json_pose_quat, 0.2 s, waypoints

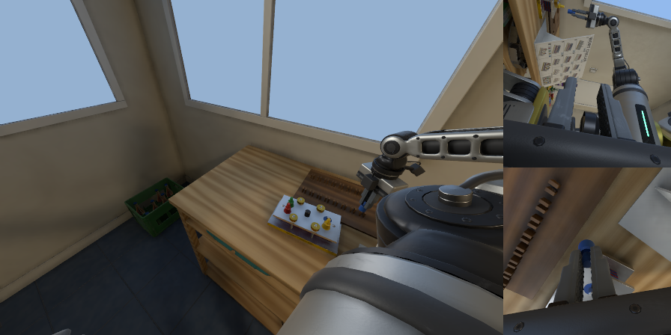R 134 -573 920, 0 -1 -100, -88 48 0, 10. L 302 102 1001, -32 -95 0, -1 0 100, 25. Base. Camera 105 -58 1326, 60 -54 -59, -67 -75 0
{"right": {"position": [0.134, -0.573, 0.920], "rotation": [0.002, 0.511, -0.859, 0.002], "gripper": 0.010}, "left": {"position": [0.302, 0.102, 1.001], "rotation": [0.699, 0.697, -0.116, -0.111], "gripper": 0.025}, "base": [0.000, 0.000, 0.000]}

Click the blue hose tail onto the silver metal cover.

{"right": {"position": [0.171, -0.537, 0.930], "rotation": [0.002, 0.512, -0.859, 0.001], "gripper": 0.000}, "left": {"rotation": [0.700, 0.696, -0.115, -0.111]}}
